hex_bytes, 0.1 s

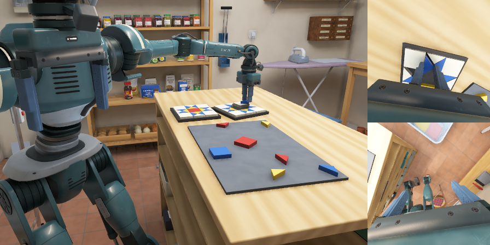R -174 123 416, 0 100 0, -54 0 -84, 110. L 283 325 1245, 0 100 1, 46 1 -89, 25. Base. Camera 376, -1 33 94, 100 2 0

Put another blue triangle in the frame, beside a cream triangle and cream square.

8008008008008008000007F8802835800800800D6F800800800
